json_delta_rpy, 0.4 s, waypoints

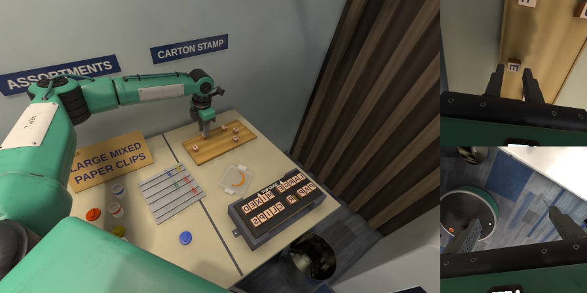R 346 -530 307, 0 0 -100, 0 -100 0, 110. L 653 307 50, -1 0 -100, -58 -81 0, 30. Base. Head 22 45. Camera 129 29 559, 65 26 -71, 37 -93 0

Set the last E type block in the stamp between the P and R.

{"right": {"position": {"x": -0.2, "y": -0.3, "z": -0.2}}, "left": {"position": {"x": -0.1, "y": -1.7, "z": -19.4}, "rotation": {"roll": -0.3, "pitch": -0.3, "yaw": 0.5}}, "base": {"forward": 0.2, "left": 0.0, "turn_left": 0.0}, "head": {"pan": -0.1, "tilt": 0.0}}
